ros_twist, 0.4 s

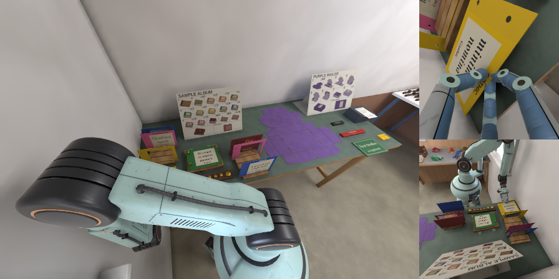R 374 169 30, 67 -38 -64, -55 31 -77, 2, tips 0 -11 146, 5 5 147, -7 6 147. Base. Head -43 50. Camera 27 157 731, 47 -45 -76, -69 -73 0

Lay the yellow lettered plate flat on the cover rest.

twist: {linear: {x: -0.001, y: 0.000, z: -0.002}, angular: {x: 0.00, y: 0.00, z: 0.00}}
gripper: {position: 0.005}
thumb: {thumb_x: 0.000, thumb_y: -0.024, thumb_z: 0.006}
index: {index_x: 0.035, index_y: 0.020, index_z: 0.011}
middle: {middle_x: -0.029, middle_y: 0.018, middle_z: 0.008}
cmd_vel: {linear: {x: 0.000, y: 0.000}, angular: {z: 0.000}}
head: {pan: 0.00, tilt: 0.00}
